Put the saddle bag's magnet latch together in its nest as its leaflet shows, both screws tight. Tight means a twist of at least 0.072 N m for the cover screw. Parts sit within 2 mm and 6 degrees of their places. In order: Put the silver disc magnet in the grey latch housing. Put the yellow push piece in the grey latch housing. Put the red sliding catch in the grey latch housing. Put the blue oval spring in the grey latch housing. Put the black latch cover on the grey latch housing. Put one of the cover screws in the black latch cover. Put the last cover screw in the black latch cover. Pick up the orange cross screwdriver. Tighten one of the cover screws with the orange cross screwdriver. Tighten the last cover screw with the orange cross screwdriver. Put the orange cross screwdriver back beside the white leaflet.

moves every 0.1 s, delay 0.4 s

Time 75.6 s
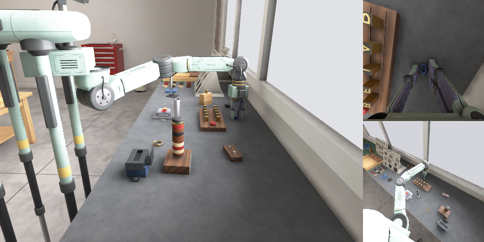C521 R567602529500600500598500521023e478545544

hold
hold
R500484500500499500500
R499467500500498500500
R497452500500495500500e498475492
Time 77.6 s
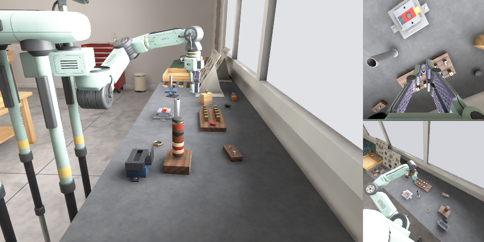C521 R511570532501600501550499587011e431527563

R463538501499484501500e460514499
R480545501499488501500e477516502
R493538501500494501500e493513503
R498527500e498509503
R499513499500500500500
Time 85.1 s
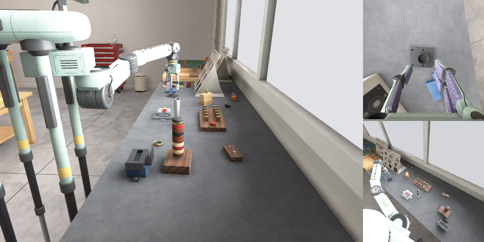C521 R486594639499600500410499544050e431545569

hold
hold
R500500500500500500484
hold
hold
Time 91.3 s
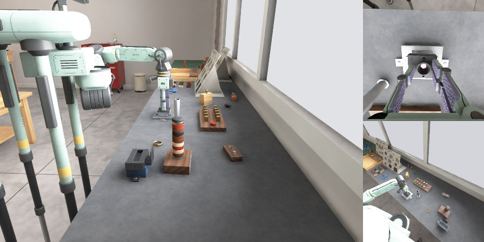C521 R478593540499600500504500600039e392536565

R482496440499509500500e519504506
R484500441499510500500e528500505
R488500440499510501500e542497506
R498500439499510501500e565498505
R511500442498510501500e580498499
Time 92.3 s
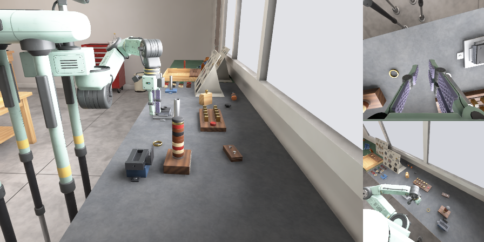C521 R472582487500600500530500595024e421528565

R553500465499511499500
R553500465499510499500
R552500465500510499500e540500463
R552500465500510498500e537500460
R553500465500510498500e535503458
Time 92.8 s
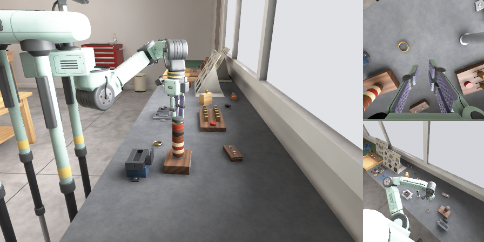C521 R497581467499600500548500588024e462530552

R553500466499510499500e532506457
R552501466499510499500e529507455
R550503467500508498500e525508456
R546507470500506498500e521508457
R534514478
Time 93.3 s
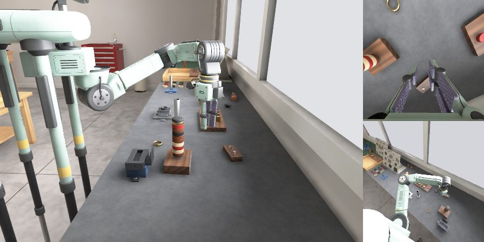C521 R525581448499600500563501577024e484531531

R520518487
R509513495
hold
R501500500500501499500
hold
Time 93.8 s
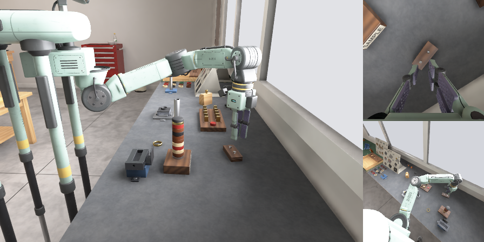C521 R547585434499600500571501570024e497536508

hold
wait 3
R496511496500508500494
R492522493499515500500
R493525494499513500500
R496521498500506500500
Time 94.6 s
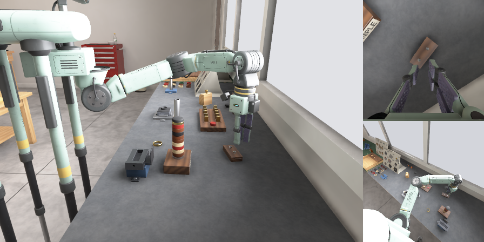C521 R549587433500600500572500569024e498538507

R498512499500502500500
Re499498501
R500500500
hold
R500500500500500500490
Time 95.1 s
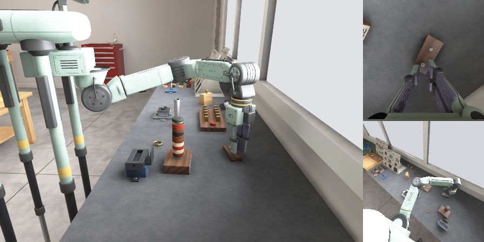C521 R546597431500600500582500557018e499543508

hold
hold
hold
hold
hold
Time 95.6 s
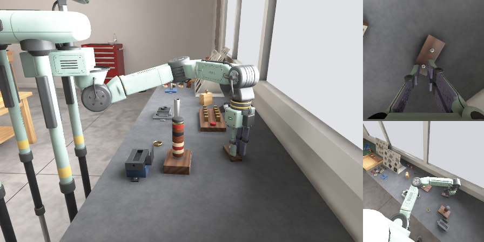C521 R546598431500600499583500556018e499543508

R500500500500500500497
hold
hold
R498484501
R494468504
R480463515500499500500
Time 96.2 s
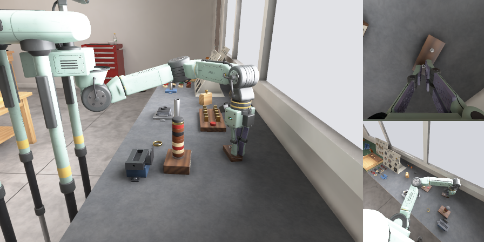C521 R546598431500600499583500556008e499543508

R465471526501498500500e482480532
R454482533500497500500e476483543
R449492536500496501500e473491547
R448499537500496501500e471496546
R448500537500496501500e468497544
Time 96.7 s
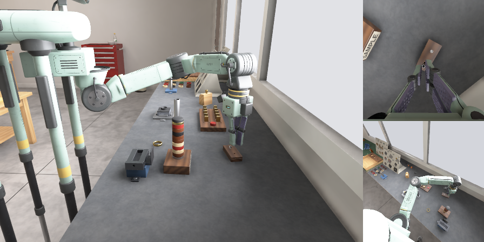C521 R542587433500600499582500557008e497538511

R448500537501496501500e466499542
R448501537501496502500e463501541
R448501537500496502500e460504539
R448501537500496502500e456505538
R447500538500496502500
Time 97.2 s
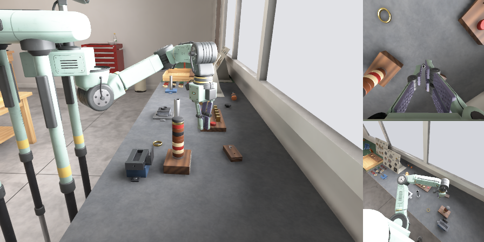C521 R516582452502600499578499562008e481533535

R448500539501496502500
R454501543501496501500
R462501550500495501500e427517531
R478501556500495502500e417508524
R494500559500496502500e420500512
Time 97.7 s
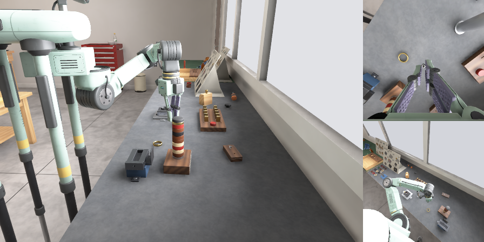C521 R488582472501600499574500568008e458535556

R508500561501496501500e433495503
R517500560501496501500e451490497
R522501561501496501500e466490495
R524502559501496500500e481501499
R522507556501497499500e492510501
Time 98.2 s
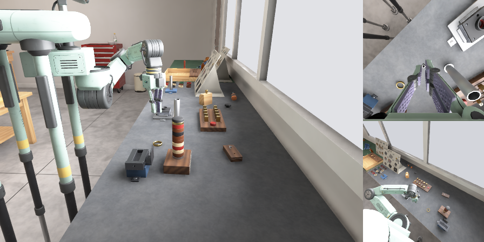C521 R472582499501600499568500573008e419542570

R520513550501498499500e496514503
R512519531
R506520513
R502513503
R501505501
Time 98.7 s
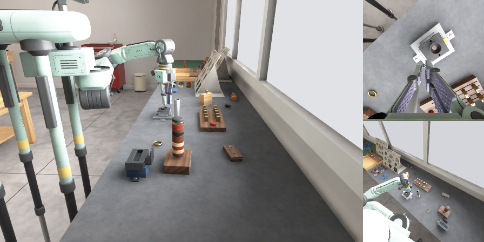C521 R483584530500600499563501578008e403541569

hold
hold
hold
hold
hold
